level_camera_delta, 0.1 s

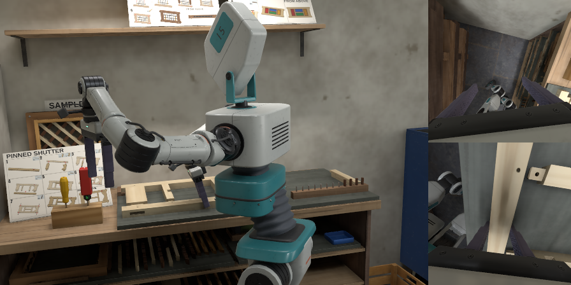R -61 580 1709, 25 97 6, -22 0 98, 54. L -337 314 1172, 0 100 0, -57 0 82, 128. Base. Camera 620, -1 19 98, 100 4 0

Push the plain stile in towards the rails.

R498501507500500500490 L500500500 B500500500
